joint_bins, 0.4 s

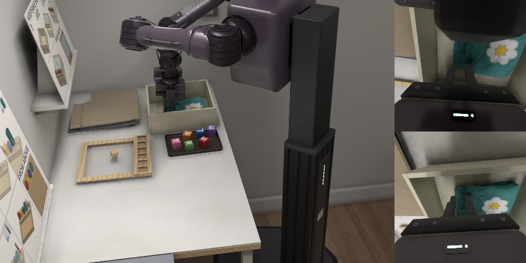R joints 90 17 -118 74 -56 11 18, 539 -67 66, -1 14 -99, -74 -67 -9, 22. L joints 90 10 -117 89 -60 -7 120, 474 6 66, 13 -2 -99, -74 -67 -8, 22. Torso joints 787. Base. Camera -719 1446 1096, 51 -69 -52, -82 -57 -5

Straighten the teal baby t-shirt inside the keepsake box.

131 125 126 126 116 135 129 74 126 132 133 130 130 136 126 75 128 128 128 128
